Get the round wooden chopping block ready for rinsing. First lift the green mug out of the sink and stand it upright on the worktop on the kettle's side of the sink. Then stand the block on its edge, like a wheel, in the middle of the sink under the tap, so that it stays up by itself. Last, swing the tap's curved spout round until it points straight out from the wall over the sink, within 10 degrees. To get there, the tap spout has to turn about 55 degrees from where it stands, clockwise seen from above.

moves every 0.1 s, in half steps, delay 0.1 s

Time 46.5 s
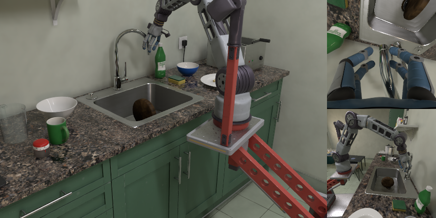C523 R482617748466593516458500409036t519473647i518526646m482526646r482474647e546533658

Rt500505500i500496501m500496500r500505500
Rt500505500m500495500
Rt500505500i500495500m500495500r500506500
Rt500505500i500494500m500495500r500506500
Rt500505500i500494500m500495500r500505500
Rt500505500i500495500m500495500r500506500
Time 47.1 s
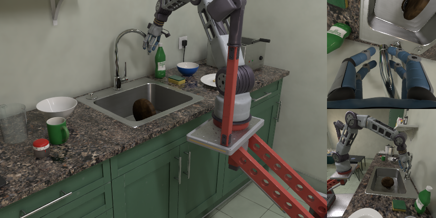C523 R482617748466593516458500409024t519481647i518521647m482520647r482481647e546533658

Rt500505500i500494500m500495500r500506500
Rt500505500i500494500m500495500r500506500
Rt500505500i500499500m500495500r500506500
Rt500505500m500495500r500506500
Rt500505500m500495500r500506500
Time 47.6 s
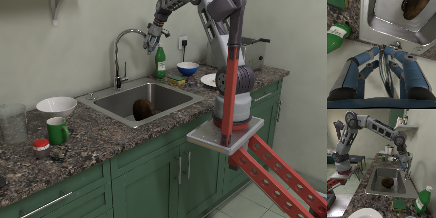C523 R482617748466593516458500409009t519488647i518514647m482513647r482489647e546533658

Rt500505500m500495500r500505500
Rt500505500m500494500
R501500497t500501499i500498499m500496499r500502499
R500500490500502500500t500504498i500492498m500493497r500507497
R503500479500504500500t500507496i500486495m500488494r500512494
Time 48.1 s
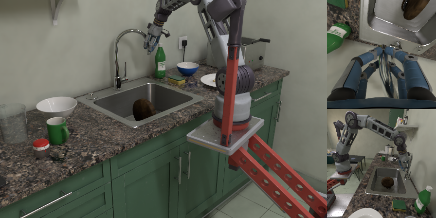C523 R482617748466593516458500409003t519495647i518515647m482509648r482494647e546533658

R504498459500508500500t500505498i500491497m500491496r500509496
R503498444500512500500t500504499m500491496r500510496
R499498435500514500500t500505498i500492497m500490495r500512495
R496498433500514500500t500506497i500490496m500488494r500514494
R490498432500512500500t499507497i500489496m500486494r500515493
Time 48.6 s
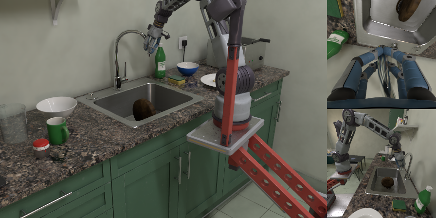C523 R482617736467593519450500413000t519498645i518510646m482507647r482495647e548527648

R484498434498512501500t499508496i500487494m500485492r500516491
R481498436498514501500i500486494m500483492r500518491
R475498438500514500500t499508496r500517491
R470498438500512500500r500518491
R465498441500512500500
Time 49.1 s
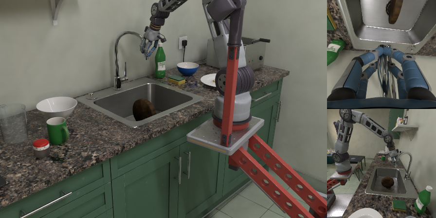C523 R478617719470593523439500421000t519499645i518510646m482507647r482496647e549521636

R463500445500512500500
R462500451500512500500
R471500464500510500500
R481500476
R492500488
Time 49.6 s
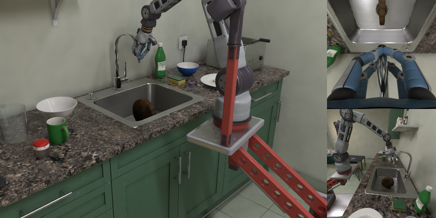C523 R469617705473593526431500428000t519499645i518510646m482507647r482496647e547519629

Rr500517491
hold
R502500499500500500500
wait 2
R503498501
Rt500498499i500496497m500495496r500505495
Rt500480502i500514501m500515500r500483500
